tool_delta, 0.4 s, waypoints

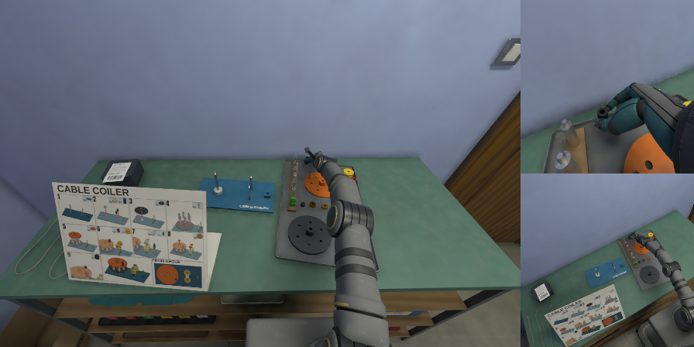R 217 622 774, -51 67 54, 73 0 68, 4, tips 13 28 104, 13 52 105, 5 37 57. Base. Camera 675, 0 68 74, 100 0 0

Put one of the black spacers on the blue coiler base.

R569436457525500477496t501510497i501491497m500500498 B500500500
